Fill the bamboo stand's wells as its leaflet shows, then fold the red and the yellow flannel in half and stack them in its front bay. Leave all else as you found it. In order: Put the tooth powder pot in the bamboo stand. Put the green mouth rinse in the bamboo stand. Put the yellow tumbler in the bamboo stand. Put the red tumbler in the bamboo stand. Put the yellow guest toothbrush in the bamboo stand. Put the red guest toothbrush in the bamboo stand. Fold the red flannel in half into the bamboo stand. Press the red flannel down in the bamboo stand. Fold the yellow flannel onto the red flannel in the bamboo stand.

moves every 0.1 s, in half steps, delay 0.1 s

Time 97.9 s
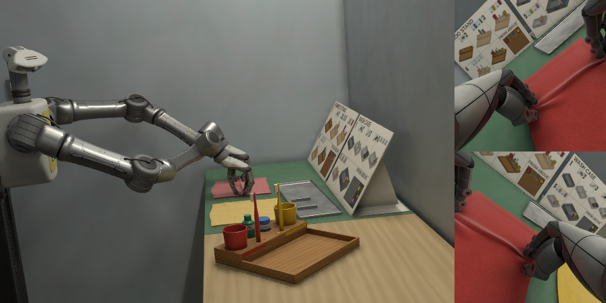C511 R501652812501600500600499498018t515527635i526560636m507563635r489559632e417610744 L501652860501600500400501502013t515468635i526440636m507438636r488445632e395570886

Ri499493498m500495500r500494500 Lt501492499i499508498m500506499
Rm500494500r500495500 Lm500507499
Rm500494500 Lt502483495i498508497m499505498
Rm500494500 Lt503472490i496513495m499508496
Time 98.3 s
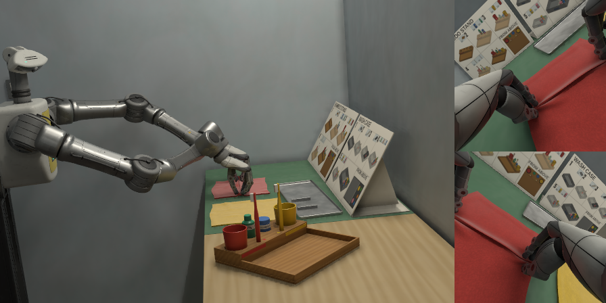C511 R501652812501600500600499498010t515528634i525552635m507556636r489552632e417610744 L501652860501600500400501502004t516465636i525446636m507445636r489449632e395570887

Rt501510499i499499500m500498499 Lt505463484i495518492m499510494
Rt502522495i498492497m499495497 Lt505464484
Rt504533489i496485493m499492495 Lt504465484i496518491
Rt504533488i495483492m499490495 Lt504465485i495517492
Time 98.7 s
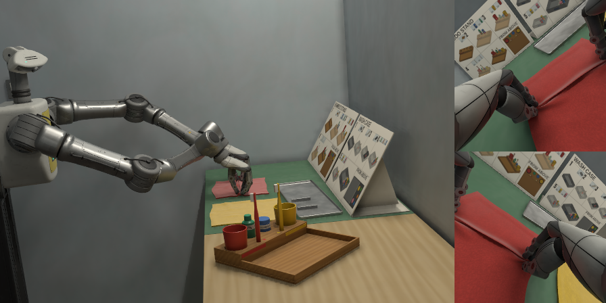C511 R501652812501600500600499498003t516533634i525551635m507554635r489551632e417610744 L501652860501600500400501502000t516462635i525448635m508445636r489449632e395570887

Rt503531488 Lt504465485m498511494
Rt503531488m499489495 Lt504465485m498512494
Rt504532487m498488494 Lt504465485
Rt504532487 Lt504465485
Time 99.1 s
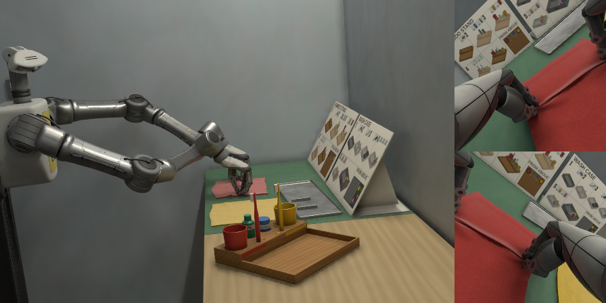C511 R501652812501600500600499498001t516535634i525550634m508554636r489551632e417610744 L501652860501600500400501502000t516462635i526448635m508444636r489449632e395570887

R498498498t504532487 L496500498t504465485
R498482498t504532487 L496482498t504465485i494518492
R498460498t504532487 L496462498t504465485
R496436500t504532486m503491495 L496436498t504465484e498460504
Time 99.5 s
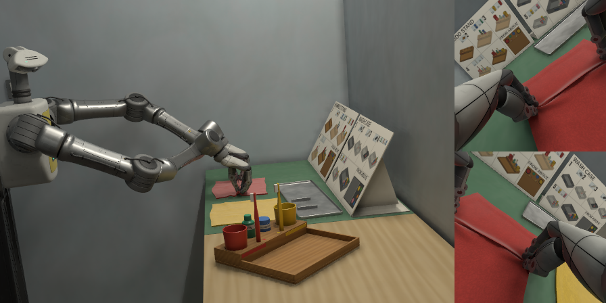C511 R501651812501600500600499498000t516536634i525550634m503551635r489550631e417610744 L501651860501600500400501502000t517461635i526448635m508444636r489449632e395570887

R496418498t504532486e520464501 L496418498t504465484e500448504
R498400498t504531487e524450503 L496400500t504465484m497513494e498440504
R498388498t504532487e524444507 L498388498t504465484e496438502
R498384500t504532487e521440511 L496382498t504465484e494438500
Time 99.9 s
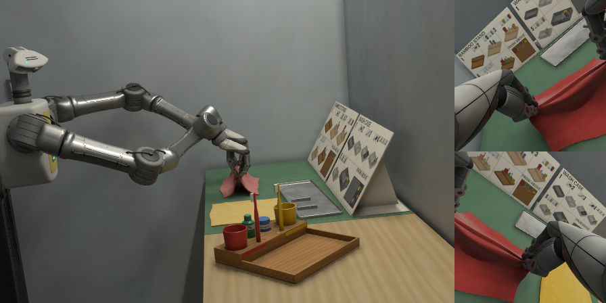C511 R501632812501600500600499498000t516536634i526550634m509552635r489551632e421604743 L501632861502600500400502502000t517461635i524448635m506445636r489449632e393558890

R498384498t504532487 L496382498t504465484e492440496
R498380500t504532487m497490495 L498380498t504465484e494442490
R498382498t504532487 L496382498t504465484e495446488
R498384498t504532487 L496384498t504465484e497450484
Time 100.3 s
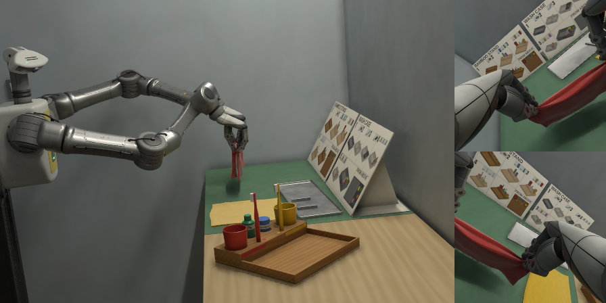C511 R501607812501600500600499498000t516537634i526550634m509552636r489551632e425591744 L501608860502600500400502502000t517461635i524448635m504447636r489449632e391544891

R498392498t504532486 L498392500500500500500t504465484e499458482
R498412498t504532486 L498410500t504465484e501468482
R498436498t504532486 L496436498t504465484
R498468498t504532486 L496468498t504465484
